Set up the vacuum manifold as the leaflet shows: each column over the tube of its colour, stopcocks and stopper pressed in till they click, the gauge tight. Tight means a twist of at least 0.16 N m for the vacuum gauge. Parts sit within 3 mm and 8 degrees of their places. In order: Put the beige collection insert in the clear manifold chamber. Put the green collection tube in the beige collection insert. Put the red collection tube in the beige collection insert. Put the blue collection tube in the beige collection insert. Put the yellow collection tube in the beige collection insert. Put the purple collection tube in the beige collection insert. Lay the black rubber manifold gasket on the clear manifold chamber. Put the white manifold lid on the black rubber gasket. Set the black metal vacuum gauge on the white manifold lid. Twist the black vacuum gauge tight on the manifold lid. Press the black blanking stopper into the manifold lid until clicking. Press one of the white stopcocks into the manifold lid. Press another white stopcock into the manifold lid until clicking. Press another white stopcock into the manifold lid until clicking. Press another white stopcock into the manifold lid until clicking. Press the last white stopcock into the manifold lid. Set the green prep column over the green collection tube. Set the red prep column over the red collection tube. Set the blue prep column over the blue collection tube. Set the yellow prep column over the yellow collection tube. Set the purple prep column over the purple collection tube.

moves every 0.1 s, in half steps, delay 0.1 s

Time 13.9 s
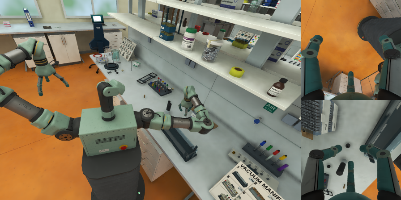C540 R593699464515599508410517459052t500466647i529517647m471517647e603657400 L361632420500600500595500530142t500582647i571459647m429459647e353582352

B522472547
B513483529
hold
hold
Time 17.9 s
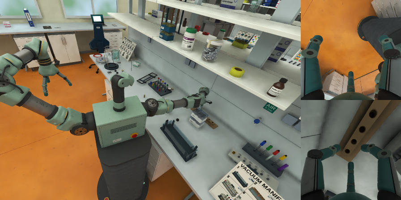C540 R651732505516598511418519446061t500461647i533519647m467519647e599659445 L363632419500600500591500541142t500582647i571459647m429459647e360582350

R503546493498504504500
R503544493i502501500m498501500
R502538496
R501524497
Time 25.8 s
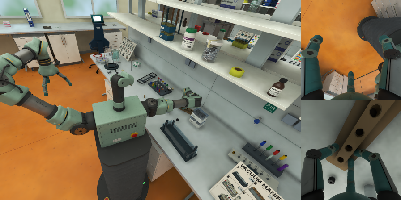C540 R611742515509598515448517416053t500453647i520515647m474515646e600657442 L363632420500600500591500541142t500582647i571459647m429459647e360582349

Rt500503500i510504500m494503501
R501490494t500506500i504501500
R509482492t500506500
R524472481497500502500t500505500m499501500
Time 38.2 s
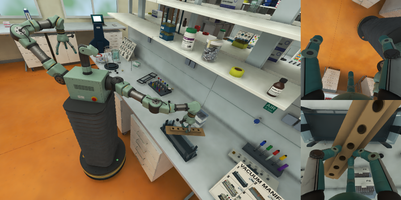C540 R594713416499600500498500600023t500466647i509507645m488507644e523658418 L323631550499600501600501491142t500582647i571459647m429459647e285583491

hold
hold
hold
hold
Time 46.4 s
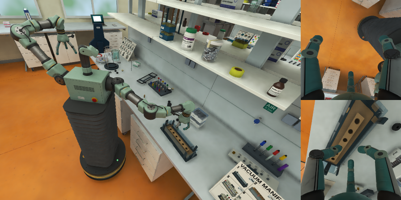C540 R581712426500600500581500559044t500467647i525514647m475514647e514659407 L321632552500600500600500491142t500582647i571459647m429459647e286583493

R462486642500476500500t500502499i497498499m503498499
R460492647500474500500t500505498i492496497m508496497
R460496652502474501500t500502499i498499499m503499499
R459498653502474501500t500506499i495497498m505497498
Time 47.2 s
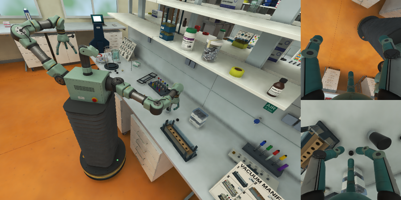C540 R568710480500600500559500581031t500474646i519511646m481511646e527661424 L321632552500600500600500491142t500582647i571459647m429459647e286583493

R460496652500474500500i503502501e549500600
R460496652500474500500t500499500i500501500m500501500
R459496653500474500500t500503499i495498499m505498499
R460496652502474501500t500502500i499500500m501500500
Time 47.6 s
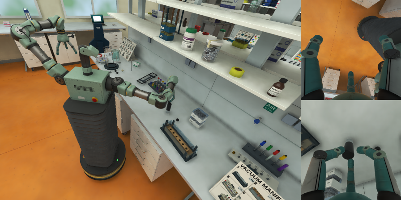C540 R561710507500600499545501589033t500474646i521512646m479512646e535660443 L321632552500600500600500491142t500582647i571459647m429459647e285583492

R460496652502474501500t500503499i497498499m503498499
R458496651502474501500t500501501i501500501m499500501
R458498651503474499500t500502500i497498499m503498499
R460496652503474499500t500500501i501500501m499500501
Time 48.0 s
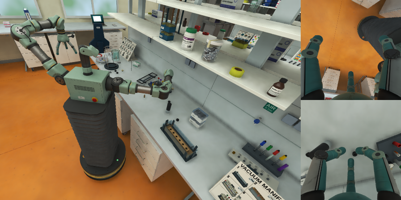C540 R554710534500600499530501595029t500477646i519511646m481511646e540655466 L321632552500600500600500491142t500582647i571459647m429459647e285583492

R460496652503474499500
R459496653500474500500t500501500i500500501m500500501e479474652
R458496651500474500500t500501500i501500500m500501500e469476656
R460496650501474498500i498499499m502499499e456478654
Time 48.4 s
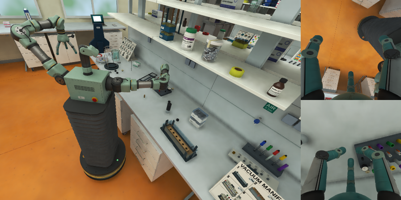C540 R548710562499600499515501599029t500478647i519511647m481511647e537651492 L321632552500600500600500491142t500582647i571459647m429459647e285583492

R461500644503476499500i499500500m500500499
R462502637503476499500t500501500i499500500m501499500
R464508629503478499500m500500501
R467516618503480499500
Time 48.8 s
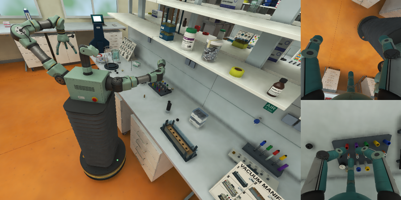C540 R541711587499600499500501600027t500478647i518511646m482511646e527650518 L321632552500600500600500491142t500582647i571459647m429459647e285583492

R474532590501484498500
R483544558501490498500
R491548527501494498500
R496544509
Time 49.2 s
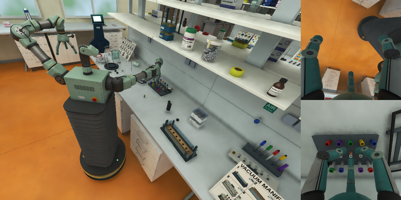C540 R538718600500600499492501600027t500479647i518511646m481511647e515654533 L321632553500600500600500491142t500582647i571459647m429459647e285583492

R498528499
hold
hold
R497496496
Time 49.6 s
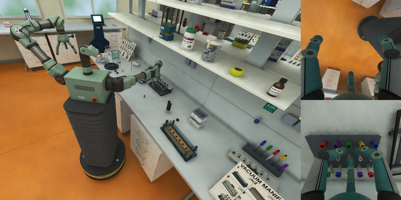C540 R538722600500600500492500600027t500479647i518511646m481511647e514657534 L321632552500600500600500491142t500582647i571459647m429459647e285583492

hold
hold
hold
hold
R498496495
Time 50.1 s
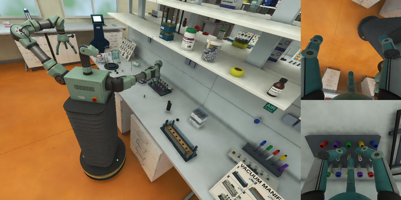C540 R538722601500600500492500600027t500479647i518511646m481511647e514657534 L321632552500600500600500491142t500582647i571459647m429459647e285583492

R499496493
hold
R498496495
hold
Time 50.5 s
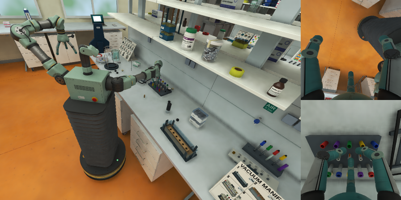C540 R538722600500600500492500600027t500479647i518511646m481511647e515657533 L321632552500600500600500491142t500582647i571459647m429459647e285583492

hold
R498500490
R498506486
R498518486
R497526492
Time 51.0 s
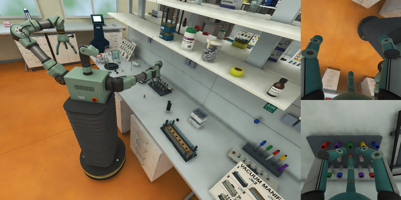C540 R538724599500600500492500600027t500479647i518511646m481511647e517657532 L321632552500600500600500491142t500582647i571459647m429459647e285583492

R498530495
R497532496t500501500m502499499
R497534496t500504498i495497498m506496497
R497534496t500501500i500499500m501499500
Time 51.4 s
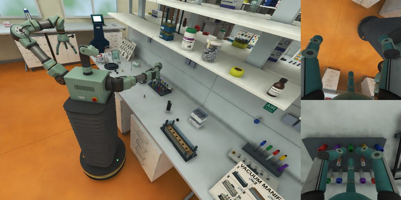C540 R538730599500600500492500600024t500480646i518510646m483510646e516661532 L321632552500600500600500491142t500582647i571459647m429459647e285583492

R497528496t500503499i496497498m504498498
R496518498t500506498i493496497m507496497
R497508496t500499501i501501501m498501501
hold
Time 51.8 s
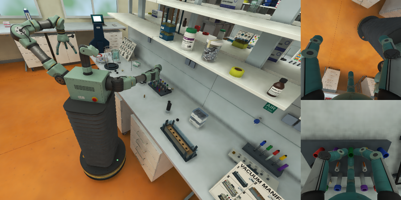C540 R538734599500600500492500600014t500484645i513507644m488507644e515663533 L321632552500600500600500491142t500582647i571459647m429459647e285583492

Rt500496502m494503503
Rt500503500i498499501m502499501
Rt500505500i496498500m504498500
Rt500505500m505497500
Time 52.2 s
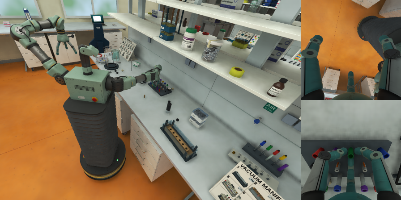C540 R538735599500600500492500600018t500484647i515509647m485508647e515663533 L321632552500600500600500491142t500582647i571459647m429459647e285583492

Rt500501499i498499499m502499499
Rt500504498i494497497m506497497
Rt500508496i490494495m510494494
Rt500506497i492495496m509495495
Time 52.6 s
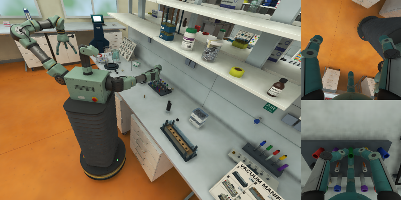C540 R538735599500600500492500600011t500486646i512507646m488507646e515663533 L321632552500600500600500491142t500582647i571459647m429459647e285583492

Rm508496496
hold
Rt500506497i492496496
Rm508495496
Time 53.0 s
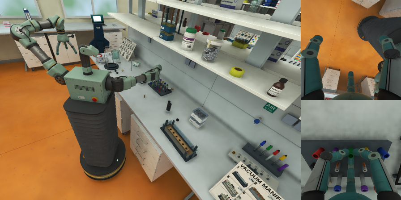C540 R538735599500600500492500600011t500486645i512507645m489507646e515663532 L321632552500600500600500491142t500582647i571459647m429459647e285583492

Ri492495496
R497494496t500507498
R497480496t500507497i491495495m509495495
R497462496
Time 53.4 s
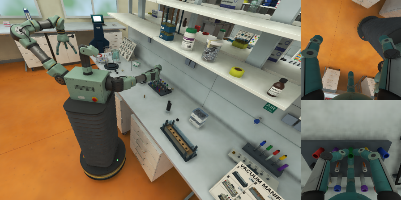C540 R538734598500600500492500600011t500487646i512507645m489506646e515663532 L321632552500600500600500491142t500582647i571459647m429459647e285583492

R497438496i491494495
R499422488
R503422462500504500500t500507497i490494495m510494495
R511432427500508500500
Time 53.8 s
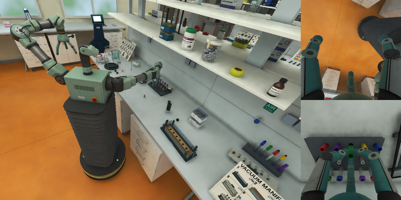C540 R538722597500600500492500600010t500487646i512507645m489506646e519656529 L321632553500600500600500491142t500582647i571459647m429459647e285583492

R516450394500514500500
R521462375500516500500t500509496m510494494
R524474360499516502500i490494494
R524480354499518502500
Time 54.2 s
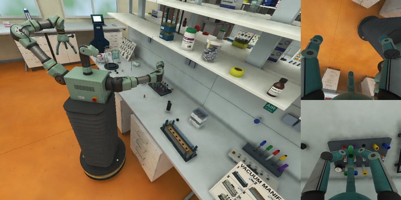C540 R542715577500600500501500600010t500487646i511507646m489506646e533652506 L321632552500600500600500491142t500582647i571459647m429459647e285583492

R525484348499518502500
R524488345499518502500
R525488343500518500500
R525488343500518500500
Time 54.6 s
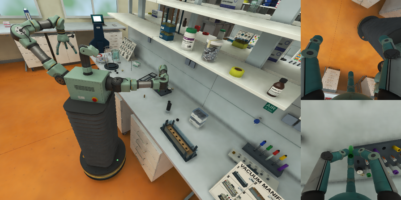C540 R547713550500600501512499599010t500487646i511507646m489506646e539654479 L321632552500600500600500491142t500582647i571459647m429459647e285583492

R526488341500520500500
R526488341497520501500e486526360
R526488341497520501500
R525490343497518501500
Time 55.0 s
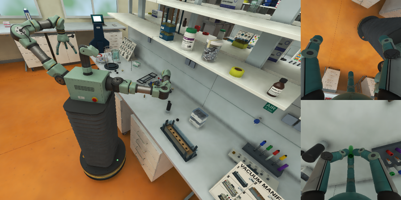C540 R552712522500600501524499597010t500487646i511507646m489506646e538658453 L321632552500600500600500491142t500582647i571459647m429459647e285583492

R525488343499518502500
R526488341500518500500e452514374
R526488341500520500500
R525488343498520499500
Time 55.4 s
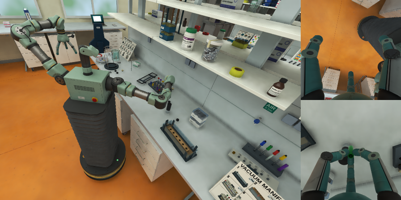C540 R557710495500600501535499594010t500487646i511507646m489506646e530661430 L321632552500600500600500491142t500582647i571459647m429459647e285582493

R525490343498518499500
R527488344498518499500e438488408
R526488346500518500500e436492416
R525490348500518500500e441488429
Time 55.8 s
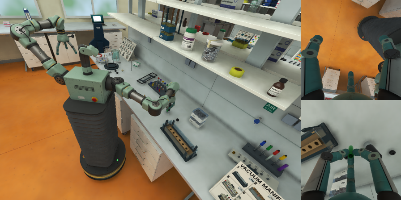C540 R562709467500600501545499589010t500487646i511507646m489506646e519659412 L321632552500600500600500491142t500582647i571459647m429459647e285583493

R524490354500518500500e445488440
R523494362498516499500
R519500378498514499500
R515510396498512499500
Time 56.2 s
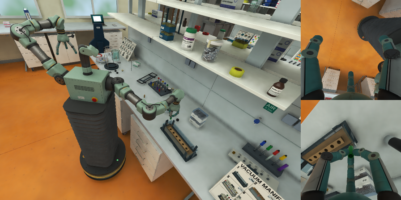C540 R567708443500600501554500584010t500487646i511507646m489506646e510657402 L321632552500600500600500491142t500582647i571459647m429459647e285582493

R509526431
R504542464500506500500
R501548489
R499544497
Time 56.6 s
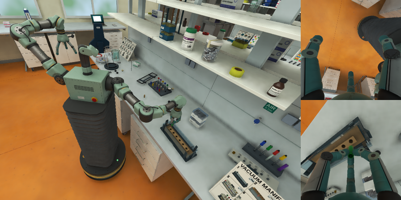C540 R568715434500600501557500582010t500487646i511507646m489506646e507660400 L321632552500600500600500491142t500582647i571459647m429459647e285582493

R498528499
hold
hold
hold
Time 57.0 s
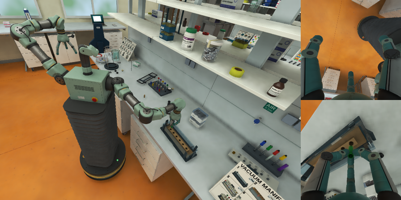C540 R568719434500600500558500582010t500487646i511507646m489506646e507662400 L321632552500600500600500491142t500582647i571459647m429459647e285582493

hold
hold
R499498502t500509495i490493494m510495495
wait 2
R497498501
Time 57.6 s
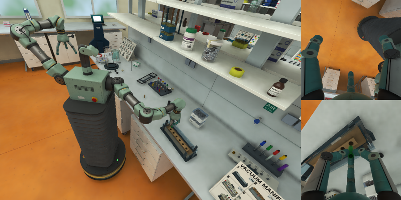C540 R568719434500600500558500582010t500487646i511507646m489507646e507662400 L321632552500600500600500491142t500582647i571459647m429459647e285582493

hold
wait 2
R498502499
R498510499498498499500
R498524499
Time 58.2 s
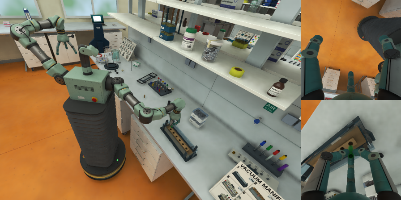C540 R568720434500600500557500582010t500487646i511507646m489507646e507663400 L321632552500600500600500491142t500582647i571459647m429459647e285582493

R496536500e497530501
R496538500e500536504
R498536499e498532504
R498524499
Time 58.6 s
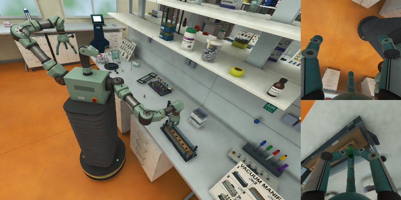C540 R568726434500600500557500582010t500487646i511507646m489507646e506668401 L321632552500600500600500491142t500582647i571459647m429459647e286583493

R498518499
hold
Rm509493495
hold
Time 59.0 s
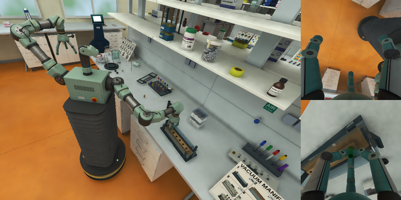C540 R568729434500600500557500582010t500487646i511507646m489506646e506670401 L321632552500600500600500491142t500582647i571459647m429459647e285583493

hold
Rt500505498i495496497m505497497
Rt500501500i500500501m500501500
Rt500499500i501501500m499501500
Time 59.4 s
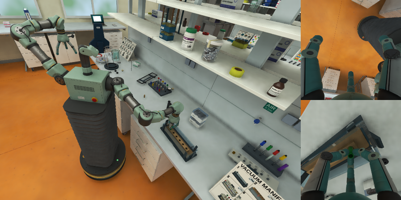C540 R568729434500600500557500582012t500486646i512507646m488507646e506670401 L321632552500600500600500491142t500582647i571459647m429459647e285583493

Rt500497500i502501500m498501500
Rt500496499i503501499m497502499
Rt500495500i504502500m495503500
R498498499i504502500
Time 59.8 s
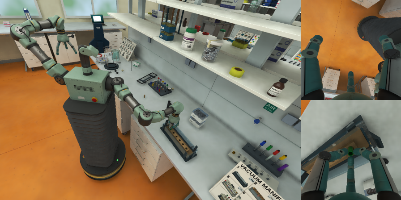C540 R568729434500600500557500582019t500482646i515509646m485509646e506670401 L321632552500600500600500491142t500582647i571459647m429459647e285583493

Rt500497501i503502501
R498490499
R498474499
R498452504
